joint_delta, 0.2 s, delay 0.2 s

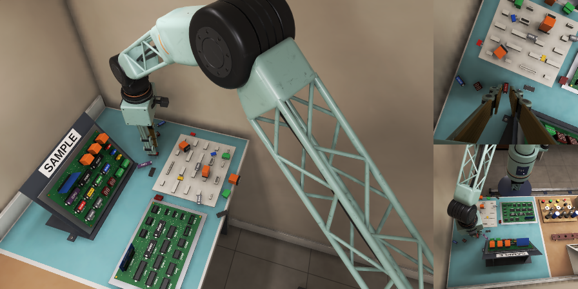R joints 28 49 80 0 51 136, 834 -429 53, 0 0 -100, -26 97 0, 23. Torso joints 28. Camera 388 162 907, 20 -60 -77, -95 -31 -1

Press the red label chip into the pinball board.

R500506503499491501500
